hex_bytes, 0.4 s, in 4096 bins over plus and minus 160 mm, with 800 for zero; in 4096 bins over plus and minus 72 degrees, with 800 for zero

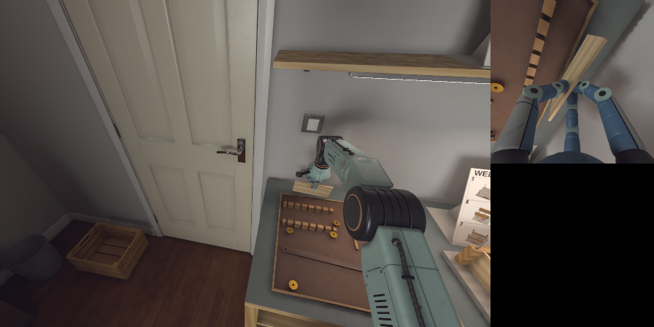R 305 602 647, 6 96 28, 25 -29 92, 3, tips 0 -14 147, 5 3 146, -6 4 146. Base. Camera 1573, 0 60 80, 100 0 0

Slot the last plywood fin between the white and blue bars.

41D6AD661849804955FFF800800800800800800800800800800800800
